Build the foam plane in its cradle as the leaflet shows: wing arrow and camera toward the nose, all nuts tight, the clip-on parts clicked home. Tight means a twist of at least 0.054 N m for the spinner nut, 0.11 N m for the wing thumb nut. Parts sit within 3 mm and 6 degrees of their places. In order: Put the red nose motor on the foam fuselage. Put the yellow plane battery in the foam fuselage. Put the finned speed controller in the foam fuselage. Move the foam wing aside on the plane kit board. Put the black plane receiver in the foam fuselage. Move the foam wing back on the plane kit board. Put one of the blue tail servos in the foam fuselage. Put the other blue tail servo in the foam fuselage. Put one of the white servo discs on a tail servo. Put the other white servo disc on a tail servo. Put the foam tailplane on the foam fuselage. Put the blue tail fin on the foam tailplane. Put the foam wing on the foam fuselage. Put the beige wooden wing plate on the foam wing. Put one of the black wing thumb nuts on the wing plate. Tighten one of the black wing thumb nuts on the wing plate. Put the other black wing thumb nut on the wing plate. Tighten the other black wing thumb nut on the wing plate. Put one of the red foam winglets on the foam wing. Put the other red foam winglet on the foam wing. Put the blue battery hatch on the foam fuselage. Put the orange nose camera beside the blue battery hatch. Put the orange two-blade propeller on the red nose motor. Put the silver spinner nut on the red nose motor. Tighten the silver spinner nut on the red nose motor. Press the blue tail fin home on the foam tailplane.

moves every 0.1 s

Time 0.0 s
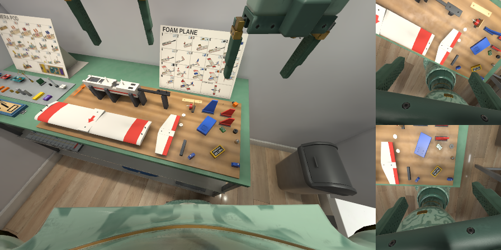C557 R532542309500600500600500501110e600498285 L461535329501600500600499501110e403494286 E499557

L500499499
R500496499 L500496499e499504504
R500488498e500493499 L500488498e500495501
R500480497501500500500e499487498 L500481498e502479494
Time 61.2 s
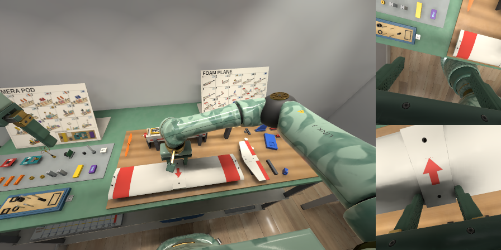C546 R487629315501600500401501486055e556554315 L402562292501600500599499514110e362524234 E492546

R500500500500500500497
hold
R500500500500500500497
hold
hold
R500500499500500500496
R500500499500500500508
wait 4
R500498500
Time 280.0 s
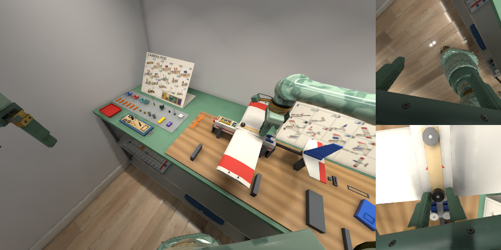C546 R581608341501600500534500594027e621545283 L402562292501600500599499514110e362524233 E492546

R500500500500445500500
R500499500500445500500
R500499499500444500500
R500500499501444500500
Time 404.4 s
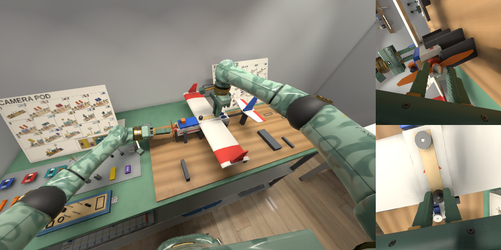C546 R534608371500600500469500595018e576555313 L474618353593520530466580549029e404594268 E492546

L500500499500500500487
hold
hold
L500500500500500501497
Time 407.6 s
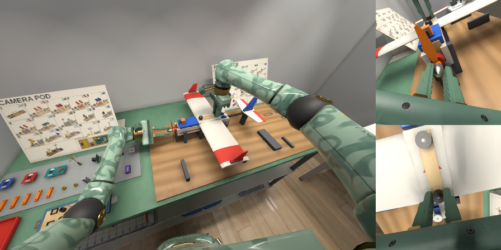C546 R534608371500600500469500595018e576555313 L474618353593520531513559420017e427605264 E492546

L500500501554512518500
L500500501554511518500
L500500500551511517500
L500500500542509515500
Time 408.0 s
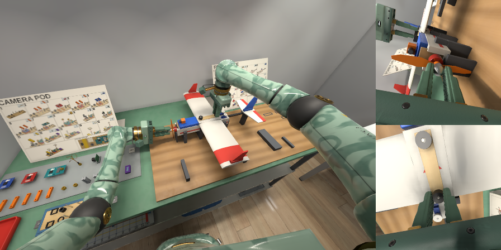C546 R534608371500600500469500595018e576555313 L474618353593521531481598493017e431606264 E492546

L500500500531507511500
L500500500517504506500
hold
hold
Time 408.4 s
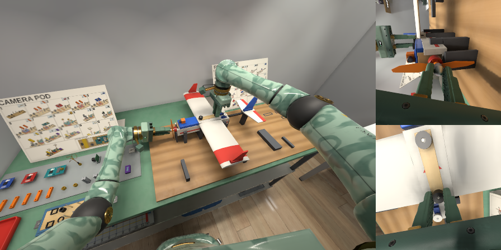C546 R534608371500600500469500595018e576555313 L474618353593521531474595515017e432606264 E492546

L500500500500500500510
hold
hold
hold
L501500500498499499500
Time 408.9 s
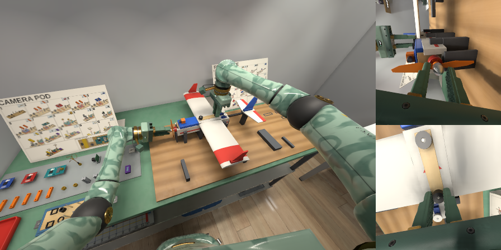C546 R534608371500600500469500595018e576555313 L474618353593521530474595515027e432606264 E492546

L500500500489497496500
L500500500477495493500
L499500499463492488500
L500500498453490484500
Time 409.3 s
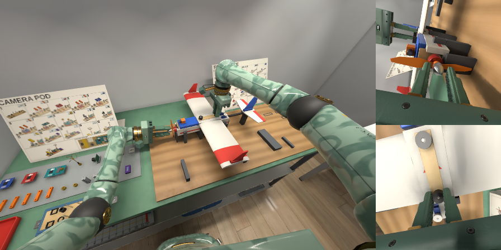C546 R534608371500600500469500595018e576555313 L474619352593521531484597483027e431606264 E492546

L499500498448489483500
L500500499447488483500e495499499
L500499500447488483500
L500500500446488482500
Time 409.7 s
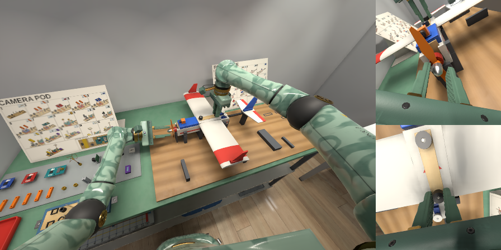C546 R534609371500600500469500595018e576555313 L474619352593521531514557419027e428606263 E492546

L500500500447488482500
L501499500447488482500
L500500500447489483500
L500500500446489482500
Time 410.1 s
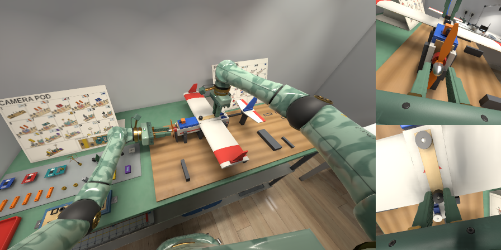C546 R534609371500600500469500595018e576555313 L474619352593521531535479409027e424605263 E492546

L500500500446489482500
L501499500447488483500
L500500500447488483500
L500500499447489482500
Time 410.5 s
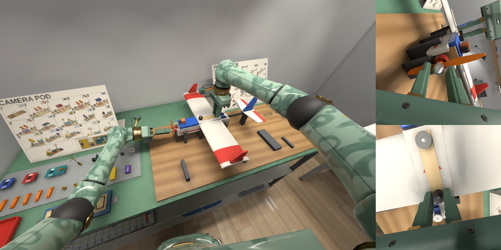C546 R534609371500600500469500595018e576555313 L474619352593521531533415459027e419604263 E492546

L500500500447489482500
L501499500447488483500e493498501
L501500500447488483500
L501500499446489482500
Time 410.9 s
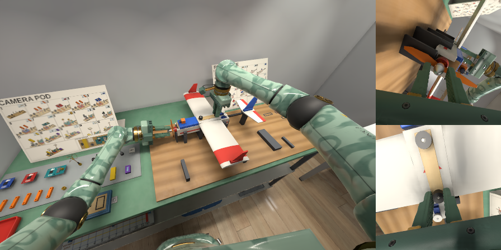C546 R534608371500600500469500595018e576555313 L474619352593521531509407537027e416602264 E492546

L500500500446488482500
L500500500447488483500
L501500500447489483500
L501499500447489482500
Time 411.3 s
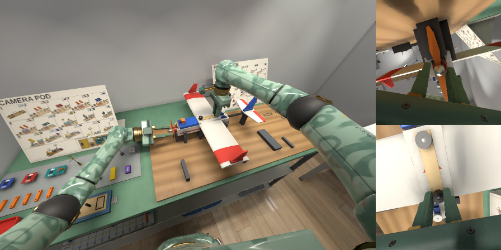C546 R534608371500600500469500595018e576555313 L474619352593521531479462590027e411600265 E492546

L500499500446488483500
L501500500447488483500
L501500500447488483500
L501500500448489483500
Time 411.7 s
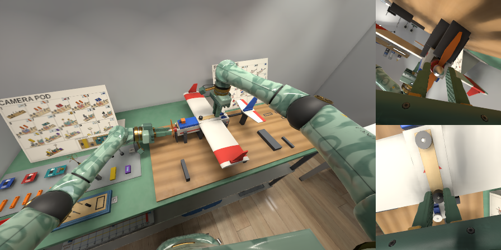C546 R534608371500600500469500595018e576555313 L474619353593521531463542583027e407597266 E492546

L500500500457491486500
L500500500469493490500
L500500499483496495500
hold
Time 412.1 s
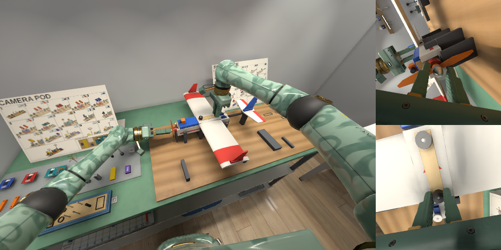C546 R534608371500600500469500595018e576555313 L474619353593521531466580549027e405595267 E492546

hold
hold
L500500500501500500488
hold
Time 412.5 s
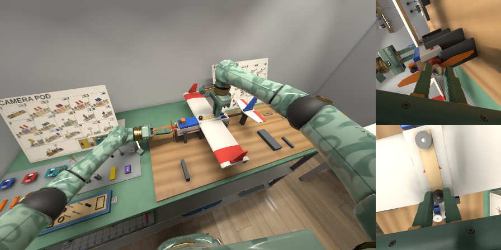C546 R534608371500600500469500595018e576555313 L474619353593520531466580549018e404595267 E492546

hold
hold
L501500500506502502500
L501500500516504506500
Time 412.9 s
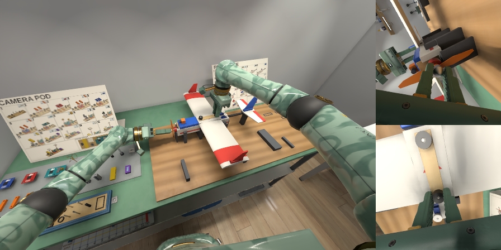C546 R534608371500600500469500595018e576555313 L474619353593521531465576555018e405595267 E492546

L501500500529507510500
L501499500542509514500
L501500500551511516500
L501500500554512517500
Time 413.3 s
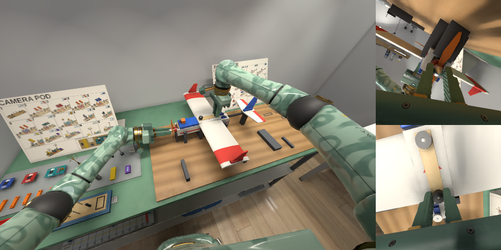C546 R534608371500600500469500595018e576555313 L474619353593521531464530588018e408597266 E492546

L501500500553512517500
L501499500553512517500
L501499500553512517500
L501499500554512517500
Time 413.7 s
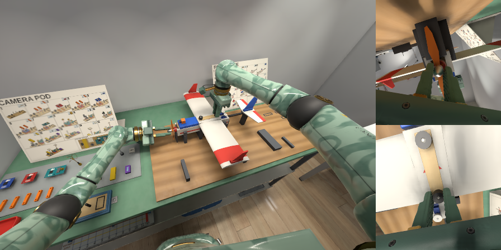C546 R534608371500600500469500595018e576555313 L474619353593521531486442580017e412600265 E492546

L501500500554512517500
L500500500553512518500
L501500500553512518500
L501500500553512517500
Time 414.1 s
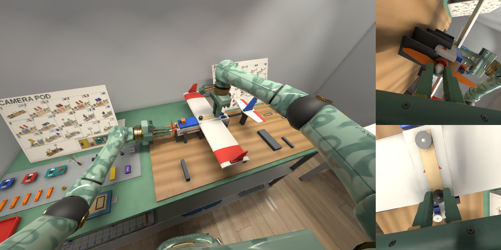C546 R534608371500600500469500595018e576555313 L474618353593521531517403515017e417603264 E492546

L501500499553512517500
L500501499553512518500
L501500500553512518500
L501500500554512518500
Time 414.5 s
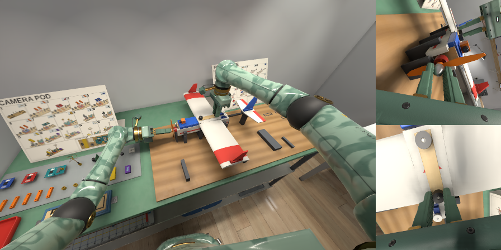C546 R534608371500600500469500595018e576555313 L474619353593521530536428440017e421604264 E492546

L501500500554512518500
L501500500553511517500
L501500500553512517500
L500500500554512518500
